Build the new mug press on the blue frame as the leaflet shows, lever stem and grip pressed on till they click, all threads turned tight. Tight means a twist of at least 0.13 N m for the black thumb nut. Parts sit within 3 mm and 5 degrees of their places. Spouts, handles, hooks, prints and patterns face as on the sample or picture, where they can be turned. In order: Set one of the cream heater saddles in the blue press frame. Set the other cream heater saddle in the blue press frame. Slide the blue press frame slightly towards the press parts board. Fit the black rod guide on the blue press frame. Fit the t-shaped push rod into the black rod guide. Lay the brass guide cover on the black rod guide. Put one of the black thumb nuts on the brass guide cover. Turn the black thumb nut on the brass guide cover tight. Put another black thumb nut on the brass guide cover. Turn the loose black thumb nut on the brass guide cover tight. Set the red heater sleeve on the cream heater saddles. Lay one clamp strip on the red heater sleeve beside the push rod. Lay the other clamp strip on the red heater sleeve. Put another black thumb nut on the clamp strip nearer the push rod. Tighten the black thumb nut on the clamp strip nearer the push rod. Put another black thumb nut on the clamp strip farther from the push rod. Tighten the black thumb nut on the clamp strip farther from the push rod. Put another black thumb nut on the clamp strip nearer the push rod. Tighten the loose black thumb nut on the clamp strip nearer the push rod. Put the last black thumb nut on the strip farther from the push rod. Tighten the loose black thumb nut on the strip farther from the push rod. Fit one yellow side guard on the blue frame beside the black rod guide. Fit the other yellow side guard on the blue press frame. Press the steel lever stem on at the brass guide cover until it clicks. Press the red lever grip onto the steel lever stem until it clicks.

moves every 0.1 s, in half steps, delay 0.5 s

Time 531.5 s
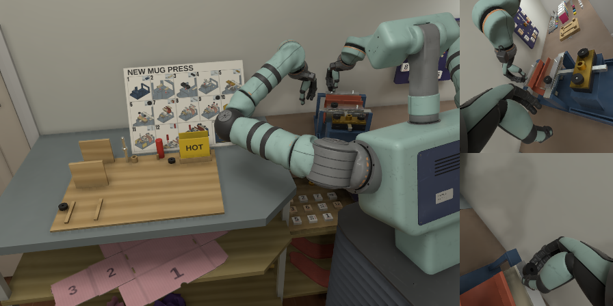C532 R594634574500600501477499597017t513523605i517554605m504551604e670576528 L561625530500600500434500425034t513484604i518438605m503437606e498615468

R501502498500530500500
R499498497500558500500
R499498497500570500500
R499498497500570500500
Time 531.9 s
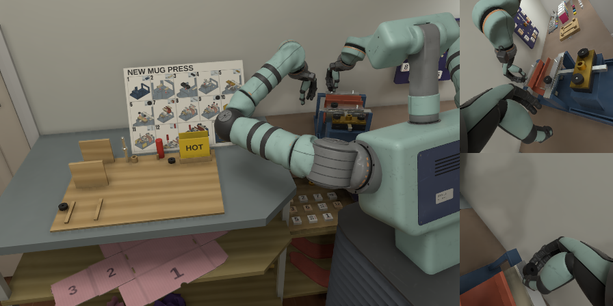C532 R594634574500600501477500597017t512523604i518554605m504552604e670576529 L561625530500600500434500425034t513484604i518438605m503437606e497615468

R499498497500572500500t503512497
R499496497500566500500
R499496497501542498500
hold
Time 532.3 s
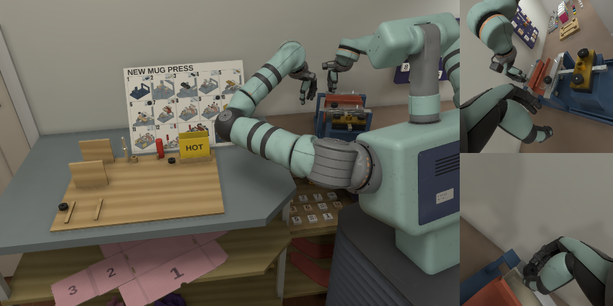C532 R594635573500600500506500600017t511523604i518554605m503552604e665575528 L561625530500600500434500425034t513484604i518438605m503437606e498615468

Rt504512497
hold
Rt503509498i499494498m500498499
Rt501503500i500498500m500499500
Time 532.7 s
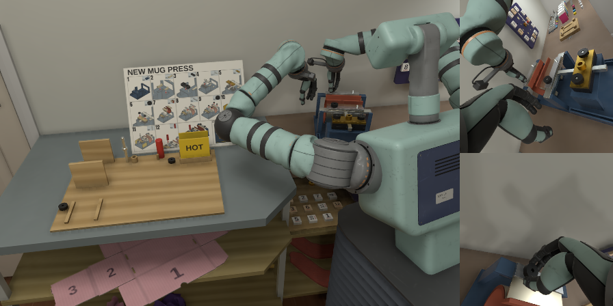C532 R594635573500600500553500585017t511523604i518554605m503552604e651574527 L561625530500600500434500425034t513484604i518438605m503437606e498615468

Rt499499500i500501500m500501500
Rt500499500m500501500
Rt500498500i500502500m500502500
R501498498t500498500i500502500m500503500
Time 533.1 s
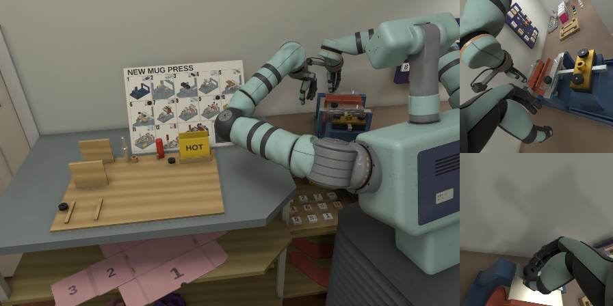C532 R594635573501600500556499583017t512523604i518554605m503552604e649573526 L561625530500600500434500425034t513484604i518438605m503437606e498615468

Rt500494500i500506500m500508500
Rt501493500i500508500m500510500
hold
hold
